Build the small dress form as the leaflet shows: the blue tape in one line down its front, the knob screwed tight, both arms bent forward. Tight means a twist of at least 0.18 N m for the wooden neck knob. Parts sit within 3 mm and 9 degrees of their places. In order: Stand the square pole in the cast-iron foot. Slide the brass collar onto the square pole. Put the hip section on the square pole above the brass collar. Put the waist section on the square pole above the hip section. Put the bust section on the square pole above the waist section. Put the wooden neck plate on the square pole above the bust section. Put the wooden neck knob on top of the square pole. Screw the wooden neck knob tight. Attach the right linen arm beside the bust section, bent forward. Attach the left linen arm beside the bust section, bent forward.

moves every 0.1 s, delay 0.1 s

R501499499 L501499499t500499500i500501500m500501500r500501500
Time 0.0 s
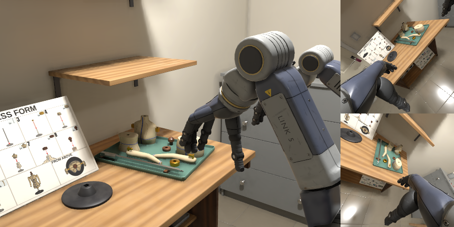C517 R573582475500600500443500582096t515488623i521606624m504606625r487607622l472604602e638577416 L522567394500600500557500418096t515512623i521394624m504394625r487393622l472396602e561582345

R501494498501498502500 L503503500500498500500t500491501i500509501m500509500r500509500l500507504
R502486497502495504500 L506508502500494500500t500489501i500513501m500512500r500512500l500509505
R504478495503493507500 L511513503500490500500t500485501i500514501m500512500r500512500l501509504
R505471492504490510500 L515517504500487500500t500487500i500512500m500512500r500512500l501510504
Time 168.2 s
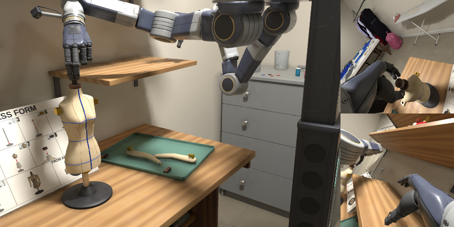C517 R498522580439574473426434488096t515488623i521606624m504606625r487607622l472604602e565571574 L431539478500600499470501595038t515480624i524427625m507427625r490459566l478461560e497510521

Lt500495500i500504500m500505500
L501500500
L500501500t500495500m500505500
Lt500496500i500504500m500505500
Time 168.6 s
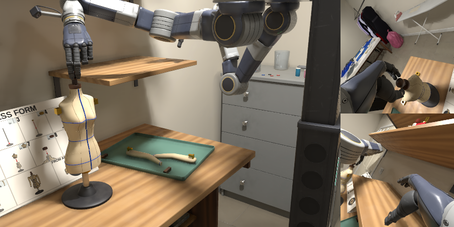C517 R498522580438574473426434488096t515488623i521606624m504606625r487607622l472604602e565571574 L431539478500600500470500595030t515476624i524430625m507431625r490459566l478461560e497510520

Lt499496500i500504500m500505500
Lt499496500m500505500
Lt500498500i500504500m500501500
Lt500500499
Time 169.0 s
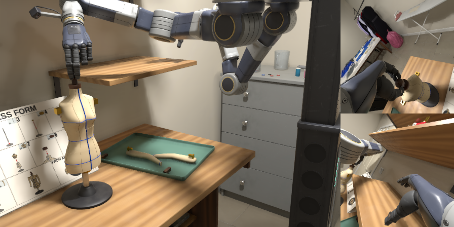C517 R498522580439574473426434488096t515488623i521606624m504606625r487607622l472604602e565571574 L431539478500600500470500595023t515473625i524434625m507435626r490459566l478461560e497510520

Lt500497499i500499500m500502499
Lt500491498i500501499m500505498r500500499l501500499
Lt501487497i499503499m499506498r500500497l501500497
hold
Lt501490498i499505499r500500497
Lm500506498r500500497l501499497
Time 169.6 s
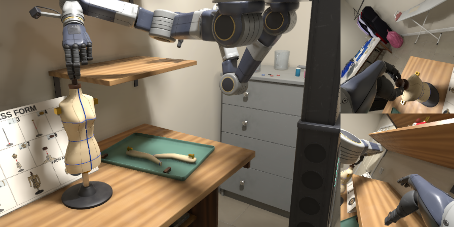C517 R498522580439574473426434488096t515488623i521606624m504606625r487607622l472604602e565571574 L431539478500600500470500595021t515471624i523434625m506436625r490460563l479461557e497510520

Lt500490498
Lr500500497
Lr500500497l500500498
Lt500489497l500500498
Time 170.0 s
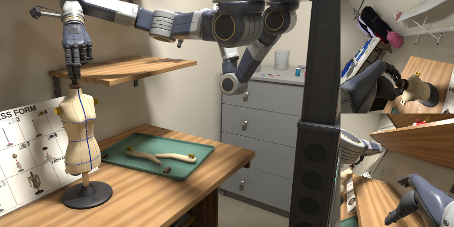C517 R498522580439574473426434488096t515488623i521606624m504606625r487607622l472604602e565571574 L431539478500600500470500595021t515471624i523434625m506436625r490460560l479460554e497510520

Li499506499m500506498r500499497l500500498
R502501497499500500500t500505501i500496501m500495500r500495500l500497502 L501499499500505500500t501486496i499507498m500507497l500499498
R507506490496501499500 L501500499500524500500t501484495i499508498m500508497e520505513
R512512482493503499500i500495501m500495500r500495500l500497502 L501500499500543500500m500509497r499499499
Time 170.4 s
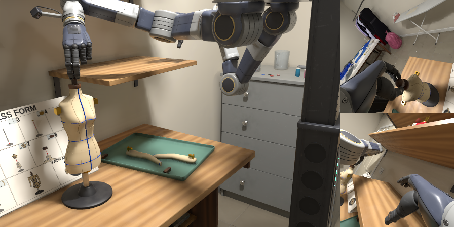C517 R499523578439574472425435490096t515492624i521602625m504603625r488603622l472602603e566573573 L430539478500600500485500599020t515471624i523434625m506437625r490459557l479459552e500511523

R518519473490505499500t500502500m500499500r500496500l500497502 L503499500500552500500t500483495i499509498l500499499e538504521
R520525466487505498500t500508502i500496501m500499500 L502499500500553501500t501481494i499510497m500509496r499498499
R519526464487504497500t500502500i500498500m500497500 L501499499500551501500e528488513
R516526465488504496500t500508501i500497500m500498500e552513464 L501499498500550500500t500481494
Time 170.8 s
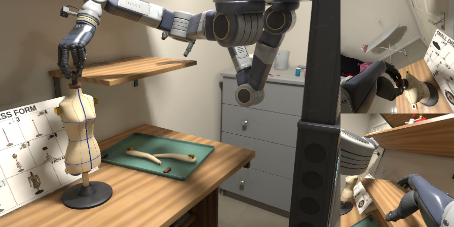C517 R506532567439571465423436505088t515496625i521599626m504601625r488599622l472599605e578580562 L431539478500600501551499586020t515471624i524435625m506437625r490458556l478458551e512512530

R513527466489504496500t500513501i500494501m500496500e558506465 L501499499500548500500
R510527467490504497500t500498500i500501500m500499500 L500499499500545501500
R507527468490503497500 L501499499500544501500
R503527468490503497500 L501499499500544501500e479483489
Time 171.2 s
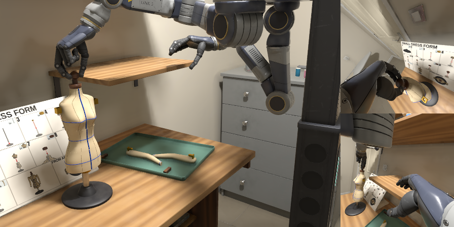C517 R512545551441568456420444521083t515499625i521597626m504598625r488599622l472599605e611583546 L431539478501600500597499524020t515471624i524435625m506437625r490457556l478458551e515495530

R498528467489503497500t500496499 L501499499500546501500
R491530466489503497500 L500499500500549500500
R485531465488503498500 L500499500500552500500
R478530466488502498500 L500499499501554500500e458485465
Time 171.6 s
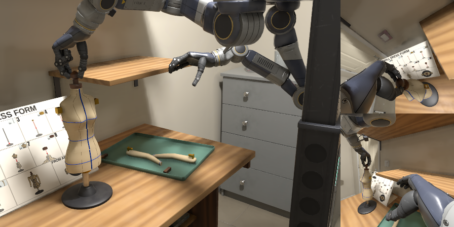C517 R509558535442562447419453534087t515496625i521598626m504598625r488599622l472599605e627578545 L431539478500600499588499453020t515471624i524435625m506437625r490457556l478458551e501488520

R473528468489501498500 L501499499501549500500
R468524471489501498500 L502499499501529500500
R465522474489502499500 Lt500486496i499507498m500506498
R462520477490502499500 Lt500496499i500502499m500502499
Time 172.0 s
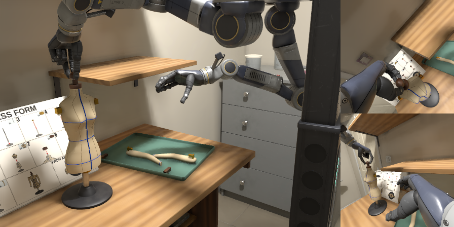C517 R495569521443555438418462543088t515495625i521598626m504598625r488599622l472599605e619581548 L430539478500600500558500418020t515471624i524435625m506437625r490457556l478458551e492486511

R460517479490502498500 L503499500500500500500t500501500i500499500m500499500
R458515480491502498500 Lt500502500i500498500m500498500
R457513480491502498500 L501499500t500503500i500497500m500497500
R456511481490503498500 Lt500504500i500496500m500495500
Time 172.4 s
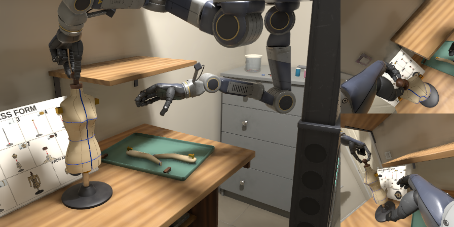C517 R477576510444547432417472549088t515495624i521598626m504598625r488599622l472599605e600584554 L431539478500600500558500418025t515473624i524432625m506435625r490457556l478458551e492486511

R455509482490504498500 L501499500500495500500t500506500i500494500m500492500r500501502l500501501
R455505480490504497500 L502499500500477500500i499496500r500502506l500502505e515501514
R455503479490506496500 L502499500500460500500m500496500r500501504l500501504e530503527
R456500479489508495500 L503499501500452500500r500501507l501501506
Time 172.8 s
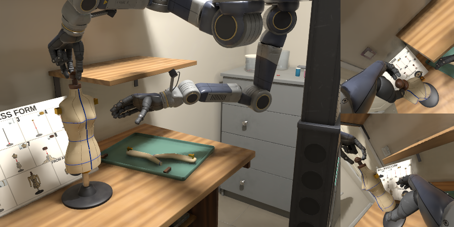C517 R457580500442540429419484557088t515495624i521598626m504598625r488599622l472599605e578581554 L430540478500600500581500441037t515479624i524427625m506427625r490459560l478460554e498487517

R460498477488508495500 L503499501499450500500e539519531
R467497478490508496500 L502499500499451500500r500501505l501501504
R474498480493507496500 L501499500499453501500r500500502l500500502
R480501484496505497500 L501499500499454501500r500500501e523531514
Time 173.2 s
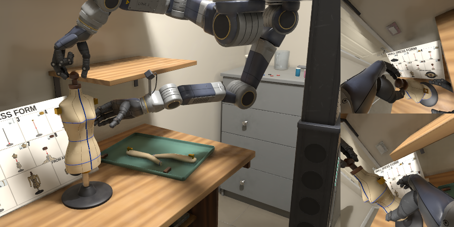C517 R442580489438534430425498566088t515495624i521598626m504598625r488599622l472599605e563574543 L431540478501600501599499511037t515479624i523427625m506427625r490459566l479461559e513497529

R485503487 L501499501499454500500l500500501
R488504488 L501498501499454500500
R488505488 L501499501500453500500
R488506488 L501500500500452500500e486520494
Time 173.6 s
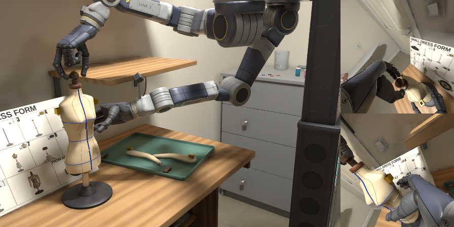C517 R436582483437534430426500567088t515495624i521598626m504598625r488599622l472599605e557569537 L431539478500600500569499572037t515479624i523427625m506427625r490459566l478461560e516510532

R489505488t500501500m500498500r500499500 L501500499500451500500
R494503491t500505500i500497500m500495500r500495500l500498501 L501500499500450500500
L501500499500451500500e465497482
R501499500t500504500i500497500m500495500r500495500 L502499500500465500500
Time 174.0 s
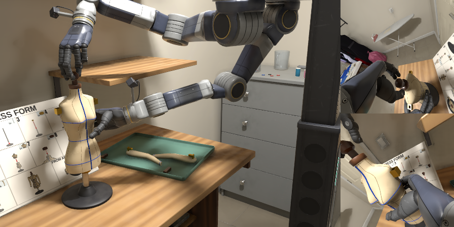C517 R432584479437534431426500567080t515499625i521596626m504594625r488595622l472598606e553565533 L430540478500600499501501600037t515479624i523427625m506427625r490459566l478461560e504513525

Rt500504500i500497500m500495500r500495500l501497501
Rt500504500m500495500r500495500 L502498501501497500500
Rt500504500i500497500m500495500r500495500
Rt500504500i500497500m500495500r500495500l500495502 L502499500
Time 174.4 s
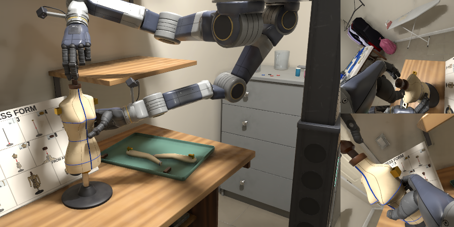C517 R432584479437534431426500567072t515504625i521593626m504588625r488589622l473595607e553565533 L431539478500600500488500599037t515479624i523427625m506427625r490459566l478461560e501512524

Rt500504500m500495500r500495500l500488502
Rt500504500i500497500m500495500r500495500l500489502 L501501500
R501499501t500504500m500495500r500495500 L501502500
Rt500504500i500497500m500495500r500495500l500495500 L501502500
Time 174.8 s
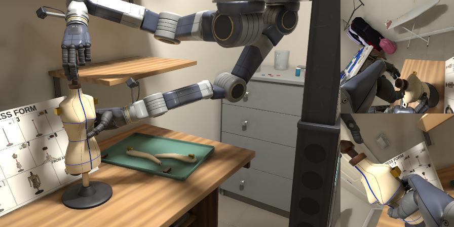C517 R432584479437534431426500567063t515508625i521589626m504582625r488583622l473583609e553565533 L430540478500600500488500599037t515479624i523427625m506427625r490459566l478461560e501512523

Rt500504500i500497500m500495500r500495500l500495500
Rt500499500m499500500r499500500l500495500
Ri500497500m500501500r500501500l500495500 L502499500
Rl500495500
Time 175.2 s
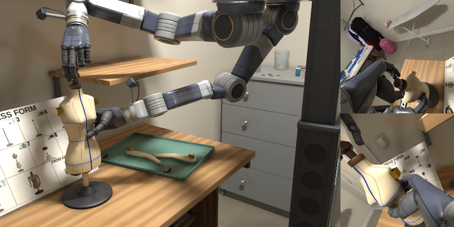C517 R432584479437534431426500567061t515508625i521586626m504581625r487582622l472578609e553565533 L430540478500600500488500599037t515479624i523427625m506427625r490459566l478461560e501512523

Ri500497500l500499500
Ri500497500l500501500
Ri500496500
hold
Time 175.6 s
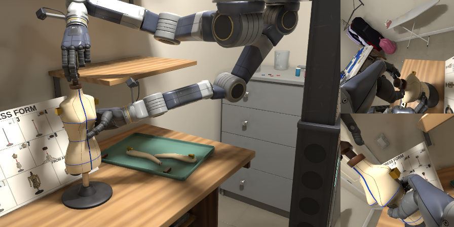C517 R432584479437534431426500567060t515507625i521583626m504581625r488582622l473578609e553565533 L430540478500600500488500599037t515479624i523427625m506427625r490459566l478461560e501512523

R503498501i500496500 L503499501
Ri500495500
Rt500503500i500499500m500499500
Rt501511499i500496499m500497499r500499500
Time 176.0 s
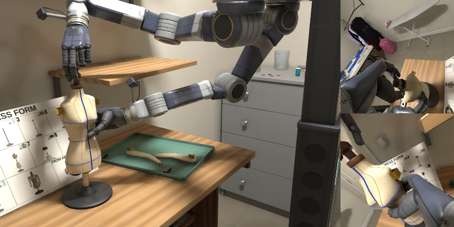C517 R432584479437534431426500567058t515507625i521580626m504581625r488582622l473578609e553566533 L431540478500600500488500599037t515479624i523427625m506427625r490459566l478461560e501512524

Rt501520499i500493499m500495499r500498500l500499500
Rt501521498i500489498m500495499r500497500
Rt501521497i500487498m500493499l500498500
Rt501521497i500486498m500492499
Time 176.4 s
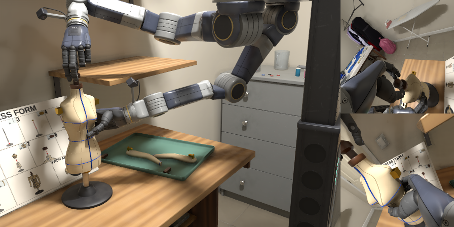C517 R432584479437534431426500567054t515510624i521580625m504580625r488581622l472578609e553566533 L430540478500600500488500599037t515479624i523427625m506427625r490459566l478461560e501512524

Rt502526496i500484498m500491499r500496499l500497500 Lt500495500i500504500m500505500
R501498501t502530495i500483498
R500498501i500483497m500491498 Lt500495500i500504500m500505500
Rl500497500 Lt500496500i500504500m500505500
Rr500497500 Lt500496500i500504500m500505500
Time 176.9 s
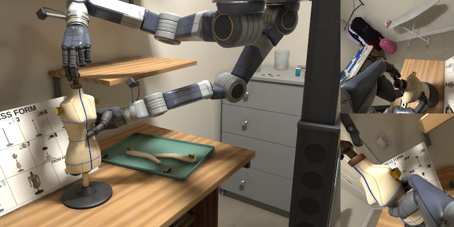C517 R432584479437534431426500567054t515510624i521579625m504579625r488580621l472577609e553565533 L430540478500600500488500599028t515474624i523431625m506432625r490459566l478461560e501512524

Lt500496500i500504500m500505500
Lt500501500i500504500m500500499
Li500504500m500499499
Li500502500
Lt500489498i500502499m500506499l501500499
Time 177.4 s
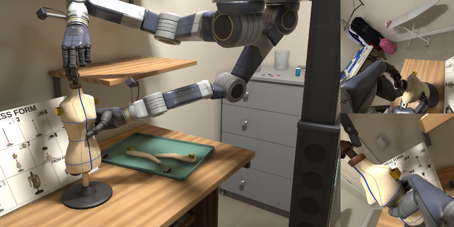C517 R432584480437534431426500568054t515510625i521579625m504578625r487580621l472576609e553565533 L430540478500600500488500599025t515474625i524436626m507433625r490459566l478461560e501512524

L502499500500506500500t501481495i499506497m499510497r500500497l501500497
L502499501500525500500t501484496i499505498m499508498e519502511
L502499501500541500500t501484495i499507498m499509497r500500497
L503499501500547500500t500482494i499509498m500511496r500500497l501500497
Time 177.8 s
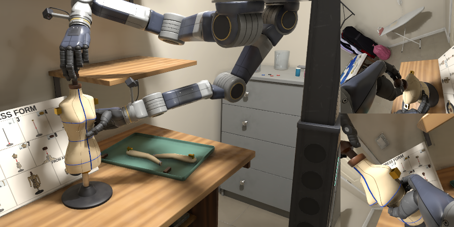C517 R432584479437534431426500568054t515510625i521579625m504578625r487580621l472576609e553565533 L430540478501600501522499598020t517471624i524436625m505435625r490459563l479461557e508513528

L503499500500548501500t500479493i499510497m500512496e527494512
L502498500500547501500t500476492i498511497m500512495r500500497
L501499500499546500500t500473490i498512496m500513494r500499497l500500498e511474504
L502499500499545500500t499476492i498510497m500511496l500500498
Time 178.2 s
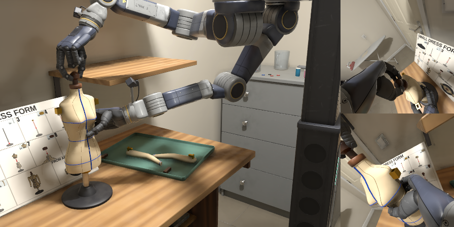C517 R432584479436534431426500568054t515510625i521579625m504578625r487580621l472576609e553565533 L430540478501600501581499559019t517471624i523438625m505436625r490459560l479461554e517506532

L503499500500544501500t498481494i499508498m501509497r500499497l500499498
L502499500500545501500t497481494l500499498
L502499500499545500500t497478493i499509497m500510496r500499498
L502499500499540500500t497475491i498511496m500512495l500499499e474475482
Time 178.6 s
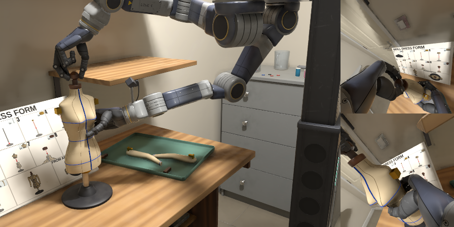C517 R432584479436534431426500568054t515510625i521579625m504578625r487580621l472576609e553565533 L431540478501600500600499496019t518471624i524437625m506436625r490458557l479460552e511493528

L502499500500533501500t497472489i498512495m500513494r500499499
L502498500500529500500i498512496m500513494r500499499
Rt501531494r500497500l501498500 L502498501500527500500l500499500
L502499501500527500500e477491481
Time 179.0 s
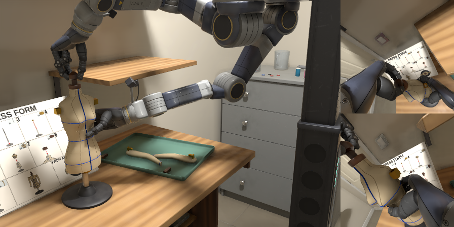C517 R432584479436534431426500568054t515510625i521579625m504578625r487580621l472576609e553565533 L430540478500600500588500453019t518471624i524437625m506437625r490457556l478459551e502487520

L502498500500527500500
L502498500500519500500t495473490
hold
L503499501500502499500
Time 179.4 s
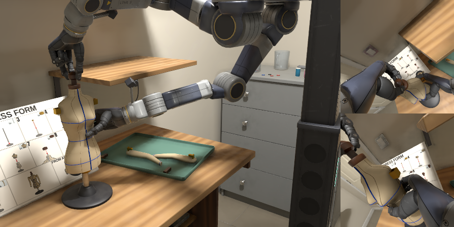C517 R431584479436535431426500568054t515510625i521580625m504579625r487580622l473576609e553565533 L430540478499600500573500432018t519470624i524437625m506437625r490457556l478458551e496485515

R503498501 Lt493474490
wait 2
Lt493477491i498510496m500511495
Lt497490497i499504498m500505498
Lt500501500i500499500m500499500
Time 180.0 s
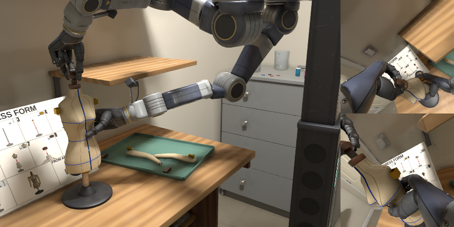C517 R432584479436534431426500568054t515510625i521580625m504579625r487580622l473576609e553565533 L430540478500600500573500432019t519470624i524437625m505437625r490457556l478458551e496485515

Lt500502500i500498500m500498500
Lt499503500i500497500m500497500
Lt499503500i500496500m500496500
Lt497507500i500493500m500493500r500500503l501502502
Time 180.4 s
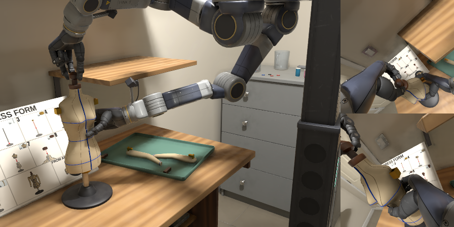C517 R432584479437534431426500568054t515510625i521580625m504579625r487580622l473576609e553565533 L430540478500600500573500431026t520474624i524433625m505433625r490457556l478458551e496485515

Lt496506500m501494500r500501504l501502503
Lr500503505l500502505
Rt500530494i499483497m501492498l500498500 Lt498501500r500502506
Lr500500504
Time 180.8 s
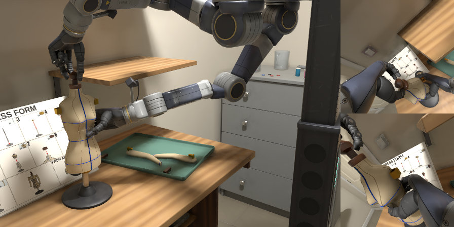C517 R432584479437534431426500567054t515510625i521579625m504579625r487580622l473576609e553565533 L430540478500600500573500431037t516480624i524428625m506427625r490460562l478461556e496485515

Lr500499503l501500502
Lr500500502
Lt499500500l501500502
Ll500500502
Lr500500501
hold
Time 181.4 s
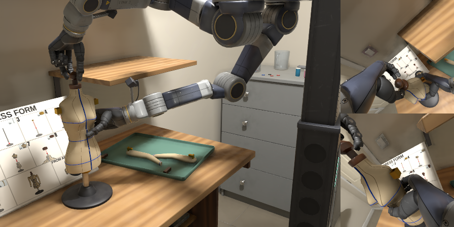C517 R432584479437534431426500567054t515510624i520579625m504579625r487580622l472576609e553565533 L430540478500600500573500431037t515480624i524428625m506427625r490460566l479461559e496485515

hold
L502499500500478500500
L502499500500457500500e533511528
L503498502499450501500
L503497501499452501500t500496500i500502501m500503500e536522526
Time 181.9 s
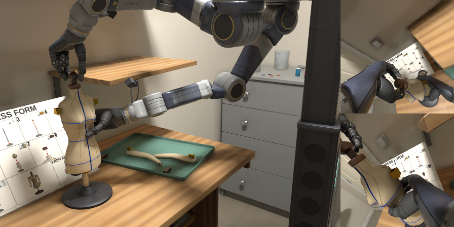C517 R432584479437534431426500567054t515510624i520579625m504579625r487580622l472576609e553565533 L430541478501600500594499466037t515480624i524428625m506427625r490459566l479461559e507489524

L502498500500469501500t500495500i500503501m500505500
L501499498t500495500i500504500
Lt500495500i500506500m500505500
Lt500495500i500506500m500505500
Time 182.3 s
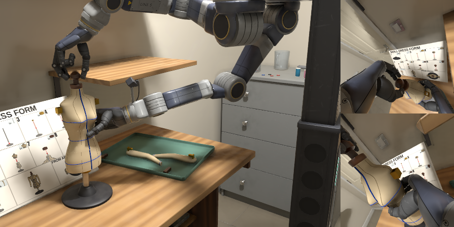C517 R432584479437534431426500567054t515510624i520579625m504579625r487580622l472576609e553565533 L431540478500600500600500503028t515475624i524431625m506432625r490459566l479461559e512493528

Li500505500m500505500
Lt500501500i500501500m500505500
Lt500495499i499504499m500502499
Lt501483495i499508497m500505497r500500498l500500499
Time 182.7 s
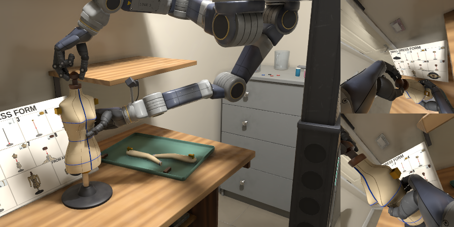C517 R432584479437534431426500567054t514510624i520579625m504579625r487580622l472576609e553565533 L431540478500600500600500502024t515474625i524435626m506436626r490459566l479461559e512493528

Lt502477493i498511497m499507496r500500497l501500497
Lm499508497
L502498500500508500500i498511497m499509497r500500497
L502498501500518500500t503479493r500500497l500500498
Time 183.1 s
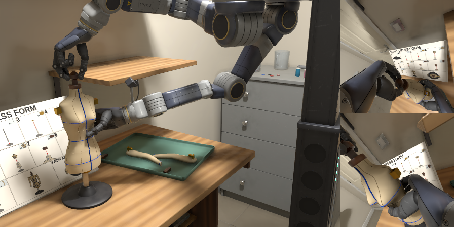C517 R432584479437534431426500567054t515510624i520579625m504579625r487580622l472576609e553565533 L431540478500600500600500501020t514471624i524435626m506437625r491460563l479461557e511492528

L501498500500524500500i499512496l500500498e482485487
L502498500500526500500t500477492i499513496r499500497l500500498
L502498500500527501500t498474491i498515495m500509496r499500497l500499498
L502498501500527500500t497473490i497516495m500509496l500499498
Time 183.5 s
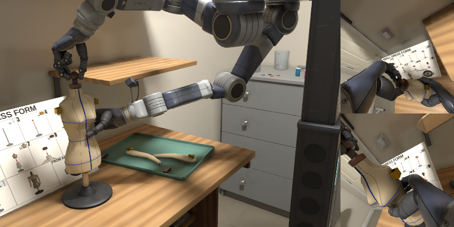C517 R432584479436534431426500568054t515510624i520579625m504579625r487580622l472576609e553565533 L431540478500600500594500465019t520471624i524435626m505439624r490460560l479461554e503487522

L502498501500527500500t495473490r500499497l500499498e478491481
L502498501501526500500t494474490l500499498
L502498500501517500500t493474490i498518494
hold
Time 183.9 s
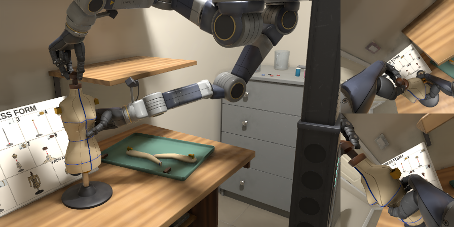C517 R432584479436534431426500568054t515510624i520579625m504579625r487580622l472576609e553565533 L430540478500600500574500433018t521470624i523434626m505439624r490459557l478459552e496484515

L503499501t491474490r500498499l500499499
hold
Lt490474489
hold
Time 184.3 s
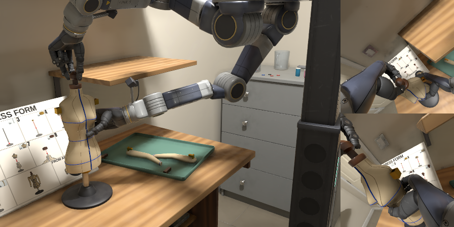C517 R432584480436534431427500568054t515510624i520579625m504579625r487580622l472576609e553565533 L431540478500600500573500432018t521470624i524435626m505439624r490457556l478458551e496484515

hold
Lt489474489i498517494m501509496
hold
Lt495486496i499510498m501505498
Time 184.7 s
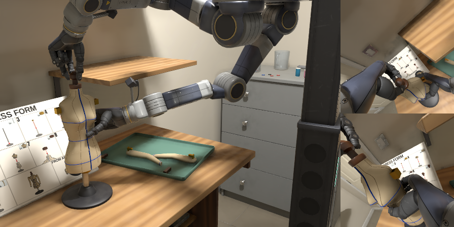C517 R432584479436534431427500568054t515510624i520579625m504579625r487580622l472576609e553565533 L431540478500600500573500432018t520470624i524435626m505439624r490457556l478458551e496484515

L502498501t500499500i499501500m500501500
Lt501501500i499498500m500499500
Lt500502500i499497500m500497500
L502499500t500503500i500496500m500496500
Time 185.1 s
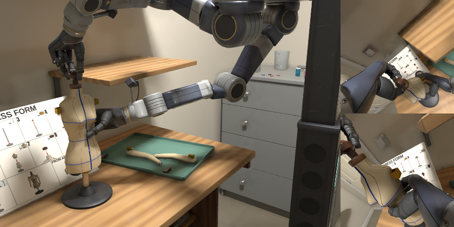C517 R432584479436534431426500568054t515510624i520579625m504579625r487580622l472576609e553565533 L431540478500600500573500432022t521472625i524433626m505437625r490457556l478458551e496484515

Lt498506500i500494500m500492500r500501502l500501501
Lt496507499m501492500r500502504l500502504
Ri501484498m501492499r501496499l500498500 Li500497499r500501503l501503504
Lt496502500r500501506l501502505
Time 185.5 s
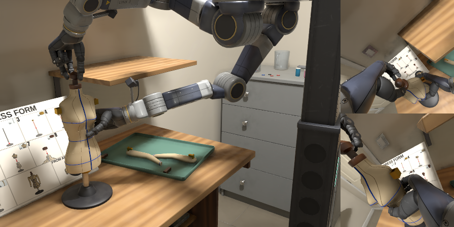C517 R432584479437534431426500567054t515510624i520579625m504579625r487580622l472576609e553565533 L431540478500600500573500431035t518478624i524427626m505429625r490459558l478460553e496484514

Lr500501505
Lm501499500r500500504
Lr500500502l500500502
Lr500500502
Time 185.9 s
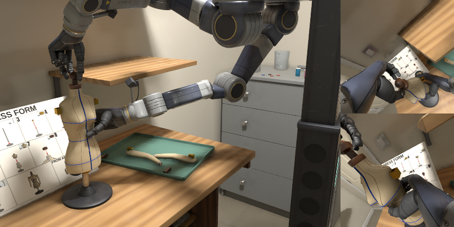C517 R432584479437534431426500567054t515510624i521579626m504579625r488580621l472576609e553565533 L431540478500600500573500431037t515479624i524427625m506427625r490459564l478461557e496484514

hold
Ll501500502
Lr500500501
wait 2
L502499500499481500500
L502499500499461500500e529509525
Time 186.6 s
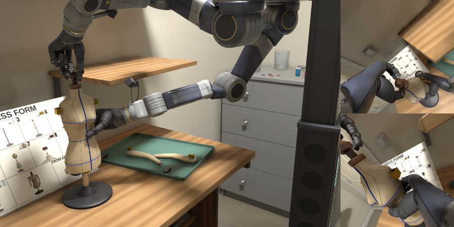C517 R432584479437534431426500567054t515510624i521579626m504579625r488580621l472576609e553565533 L430540477501600500580499440037t515479624i524427625m507427625r490459566l479461560e498485517

L503498502500455501500
L503498502500458501500e533519525
L502499500499473501500
hold
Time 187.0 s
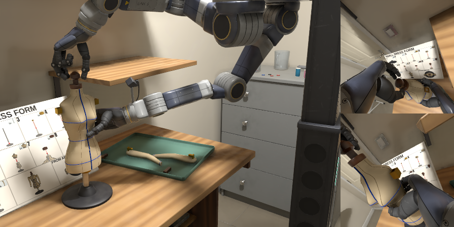C517 R432584480437534431426500567054t515510624i521579626m504579625r488580621l472576609e553565533 L431540478500600500600500493037t515479624i524427625m507427625r490459566l479461560e511491527

L500499499500499500500
Lt500495500i500504500m500503500
Li500505500m500504500
Lt500495500m500504500
